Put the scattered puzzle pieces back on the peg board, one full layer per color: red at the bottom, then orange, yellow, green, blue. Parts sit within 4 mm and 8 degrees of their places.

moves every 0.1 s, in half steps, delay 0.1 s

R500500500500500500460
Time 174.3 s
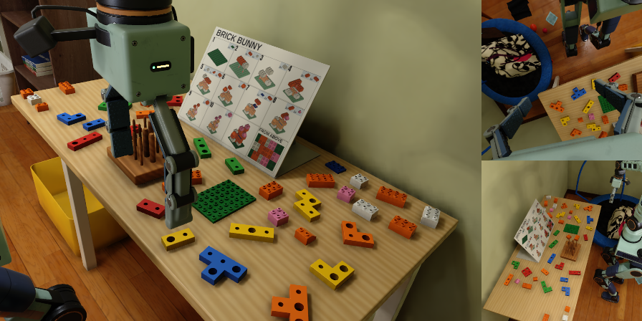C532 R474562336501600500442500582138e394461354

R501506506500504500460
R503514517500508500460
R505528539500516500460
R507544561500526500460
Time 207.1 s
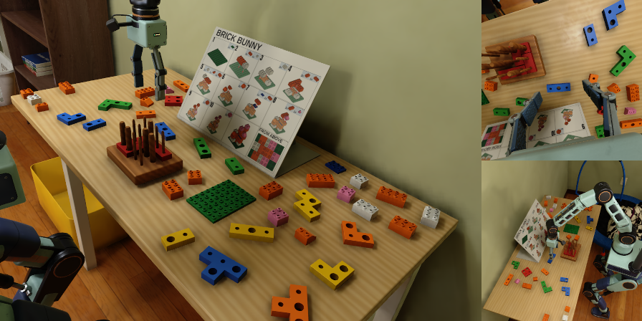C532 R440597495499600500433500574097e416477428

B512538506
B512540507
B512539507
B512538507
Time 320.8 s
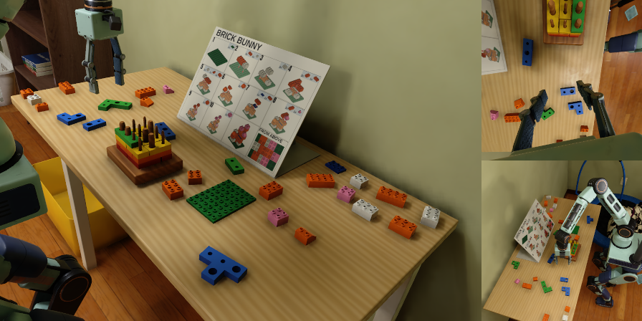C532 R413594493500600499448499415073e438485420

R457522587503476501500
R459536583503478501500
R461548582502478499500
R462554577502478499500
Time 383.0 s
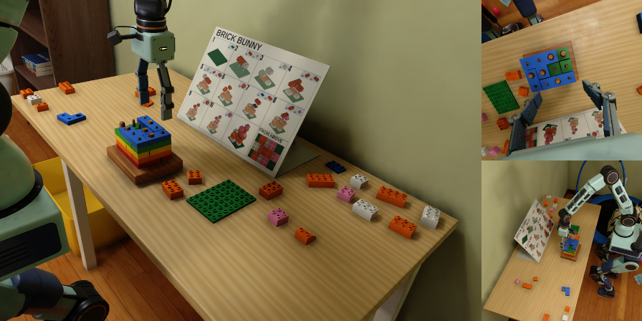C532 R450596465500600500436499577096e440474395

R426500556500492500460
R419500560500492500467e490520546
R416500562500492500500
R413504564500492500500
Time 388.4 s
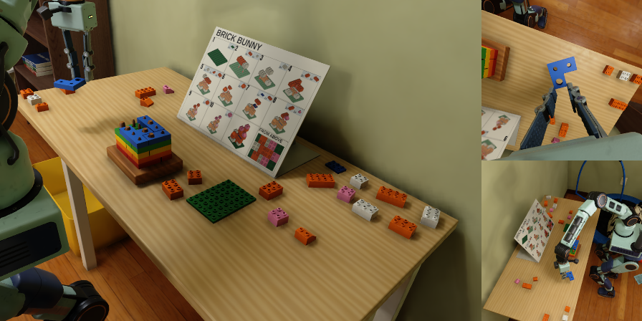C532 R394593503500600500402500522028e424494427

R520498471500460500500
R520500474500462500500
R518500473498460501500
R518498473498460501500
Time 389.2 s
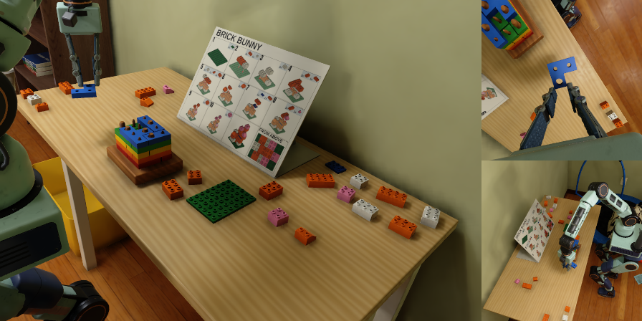C532 R402592491500600501407500462028e435488418

R518500473500460500500
R518500473500460500500
R520498474498462501500
R518498473500460500500
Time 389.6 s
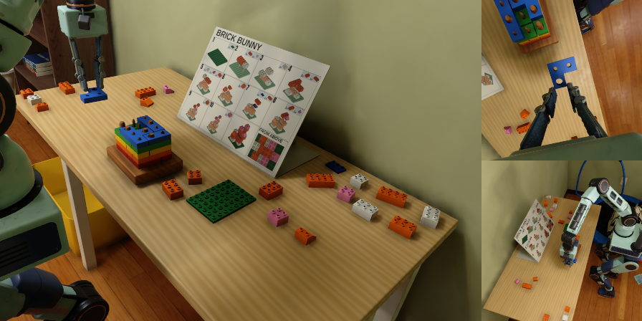C532 R406592485500600500423500436028e439485413

R520500474500460500500e527496479
R518500473500460500500e529498478
R518500473498462501500
R520500471500460500500
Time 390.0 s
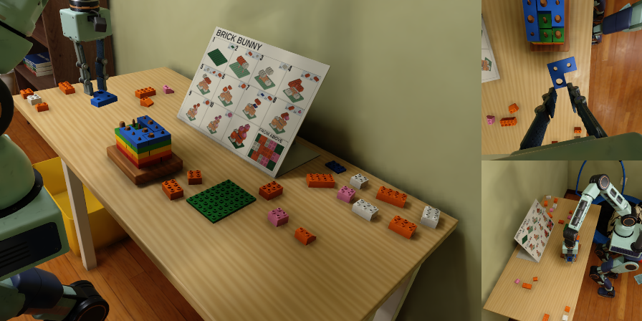C532 R410592480500600500442500419028e445484409

R520500471500460500500
R518500473500460500500
R520500474500460500500
R520500474500462500500
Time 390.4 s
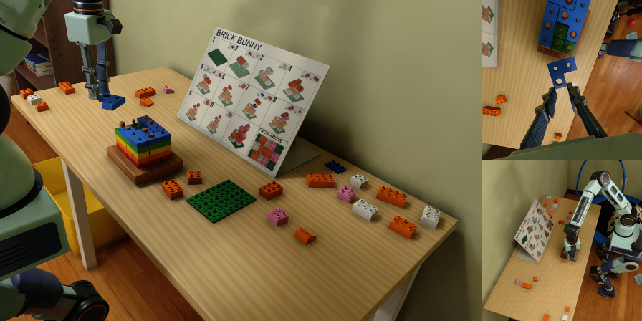C532 R415592473500600501473500404028e449483403

R518498473500462500500
R518498473500460500500
R518500473500460500500
R521500473498460501500
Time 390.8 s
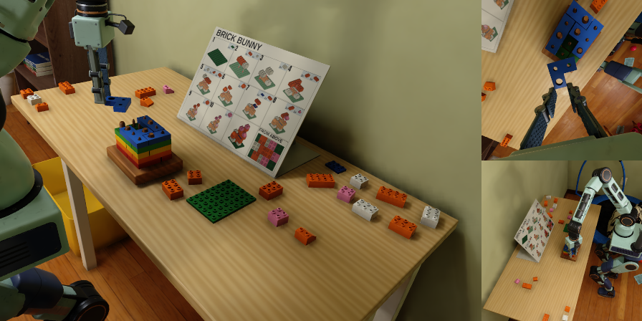C532 R419592467500600501503501400028e454482398

R521500473497460499500e528506476
R518500473500462500500e528506476
R517502471500460500500e526506473
R518502473500460500500e524506474
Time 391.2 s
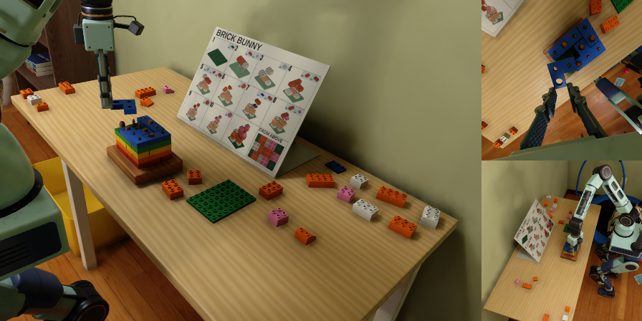C532 R423592461499600500532500405028e459483392

R518506475500462500500e525508476
R518512475500464500500e524510481
R515516479500468500500e521512485
R510514485500480500500e515510491
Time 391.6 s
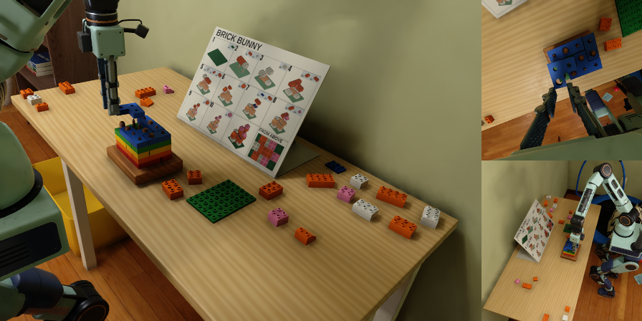C532 R427594455499600500557500418028e465485387

R505510492500490500500
R502506496
R502504499499498498500
hold
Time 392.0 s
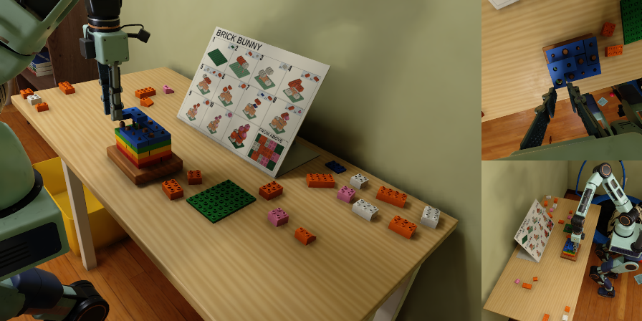C532 R428596454499600500563500423028e467487386

R498500501500500500500
hold
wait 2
R499502498
R499504498
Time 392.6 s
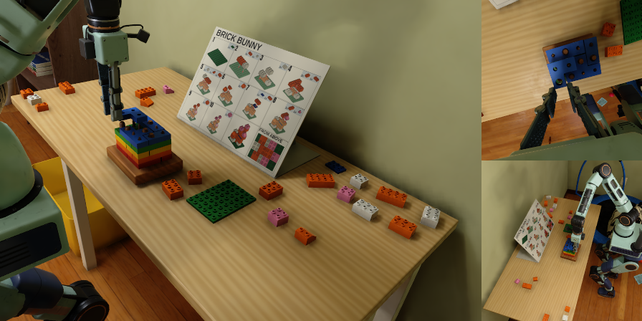C532 R428597454500600500564500423028e467487386

R499504498
R499504498500502500500
R499508498
R500510500
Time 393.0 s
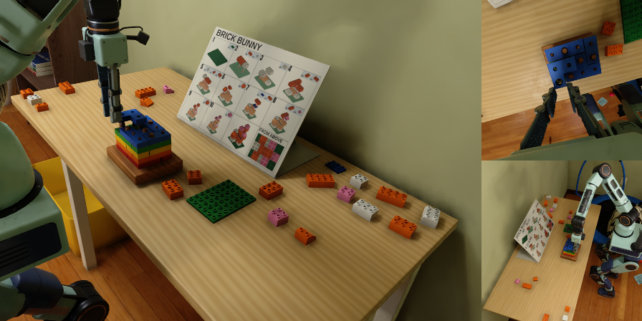C532 R428598453500600500563500422028e467487386

R500514500
R500516500
R500514500
R500510500
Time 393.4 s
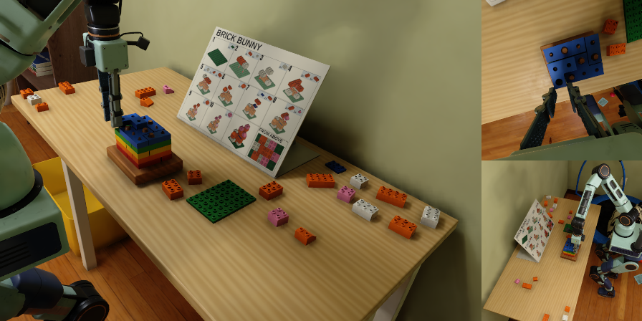C532 R428601453500600500563500422028e467488388

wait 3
R500500500500500500510
R500500500500500500509
hold
hold
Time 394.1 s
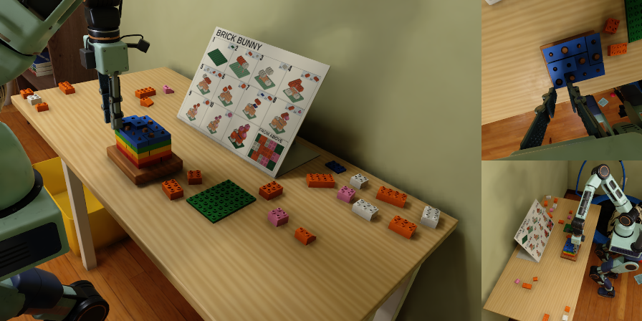C532 R428602453500600500563500422028e467488388

hold
hold
R500496500
R500490500
